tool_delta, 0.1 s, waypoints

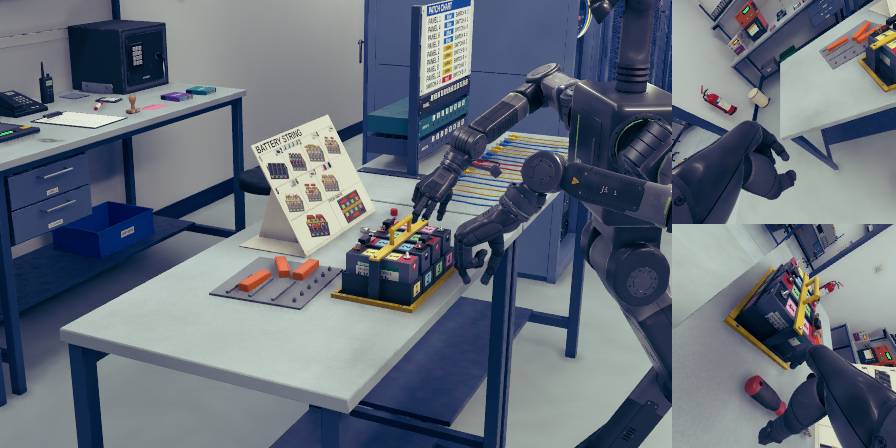R 233 724 2211, -25 95 18, -59 -1 -81, 96, tips 16 -10 123, 23 105 124, 5 102 125, -10 40 66, -21 39 59. L 244 591 1500, 0 100 0, 99 0 -12, 6, tips 16 -32 124, 16 -62 126, 6 -43 74, -10 -40 66, -22 -39 59. Base. Camera 792, 0 31 95, 100 0 0

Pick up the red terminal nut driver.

R500500500500500500499t499498500i500500500m501505500r500500499l500500500 L500500500500500500499t500500500i500500500m500500500l500500499 B500500501
